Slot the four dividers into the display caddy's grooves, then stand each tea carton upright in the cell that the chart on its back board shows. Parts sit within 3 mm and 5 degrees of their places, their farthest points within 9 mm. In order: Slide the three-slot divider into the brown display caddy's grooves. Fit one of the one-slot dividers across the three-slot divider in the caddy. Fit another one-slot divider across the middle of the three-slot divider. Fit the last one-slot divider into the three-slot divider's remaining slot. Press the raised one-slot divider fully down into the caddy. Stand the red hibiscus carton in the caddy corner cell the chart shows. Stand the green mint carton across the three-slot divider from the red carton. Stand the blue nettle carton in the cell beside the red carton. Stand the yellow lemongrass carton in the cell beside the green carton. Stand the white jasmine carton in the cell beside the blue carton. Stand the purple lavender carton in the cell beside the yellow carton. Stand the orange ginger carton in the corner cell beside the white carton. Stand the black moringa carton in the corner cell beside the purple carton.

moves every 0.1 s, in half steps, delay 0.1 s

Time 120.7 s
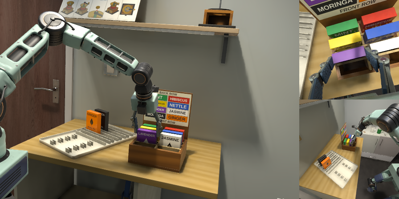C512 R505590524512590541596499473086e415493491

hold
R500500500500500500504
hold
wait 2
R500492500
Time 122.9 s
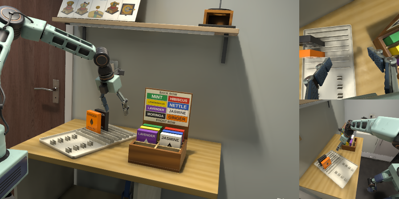C512 R462580562522590539587500451102e372493495

R423502570501518499500
R421502571501516499500
R421502574503514500500
R424504571503510500500
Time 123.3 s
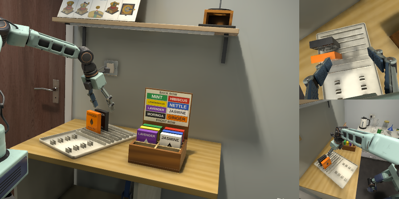C512 R444580578527589536580500440102e359502497

R432508567
R445512555
R466514537
R483512520
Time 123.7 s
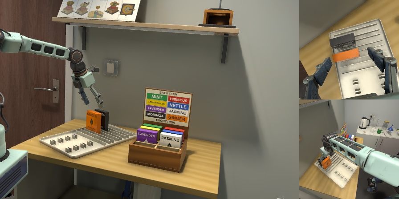C512 R433583589528589536579500439102e355508499

R494506508
hold
hold
R500506500
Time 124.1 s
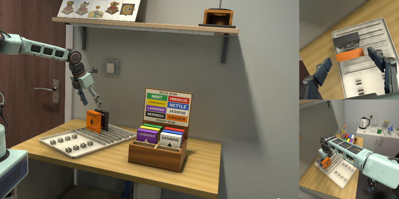C512 R431584591528589536579500439102e354510499

R501514501
R504524502
R506532503
R504536504
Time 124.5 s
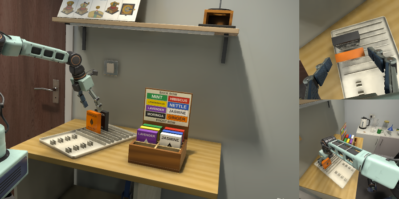C512 R432589591528589536579500439102e355512501

R504538504
R503528503
R501516501
R500506500
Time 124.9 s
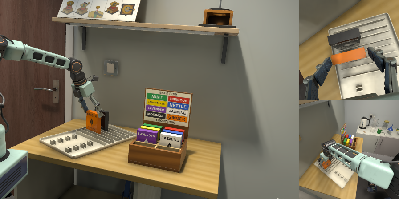C512 R433595592528589536579500439102e355515502

R500502500
hold
R499500501500500500486
hold
hold
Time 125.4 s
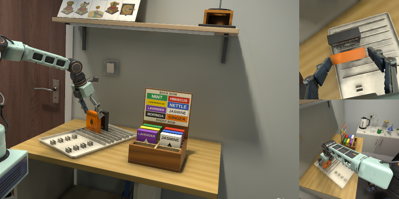C512 R432595592528589536579500439095e355515502

hold
R500500500500500500495
hold
hold
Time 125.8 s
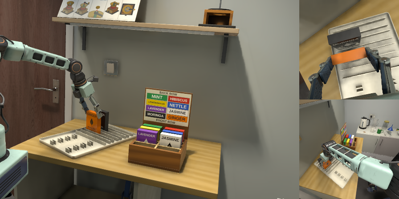C512 R432595592528589536579500439086e355515502

hold
R500498500
R500488500e497502500
R501472499
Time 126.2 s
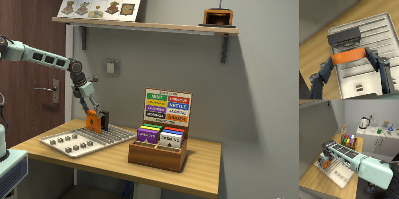C512 R433594592528589536579500439086e355515502

R501454499
R506440495
R518436478
R536438459
